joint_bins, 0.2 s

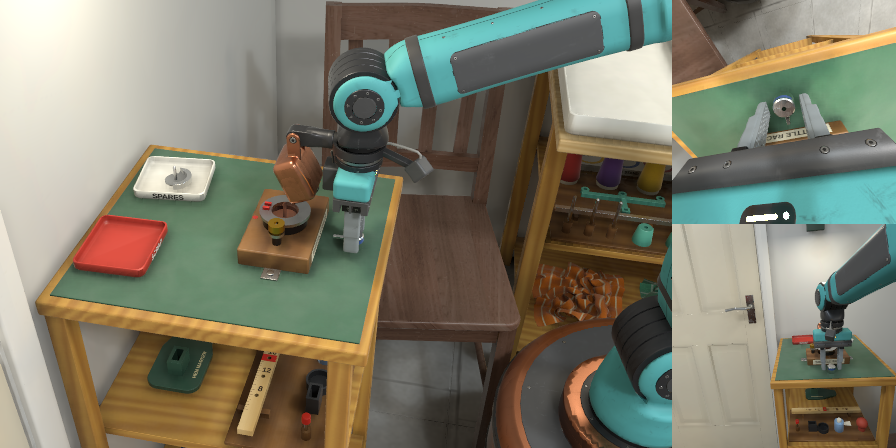R joints -3 -6 116 0 70 11, 575 26 866, 0 0 -100, 15 99 0, 40. Camera 592 865 1523, 1 -79 -61, -100 -4 3

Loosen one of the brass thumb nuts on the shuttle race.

130 129 121 128 134 155 92
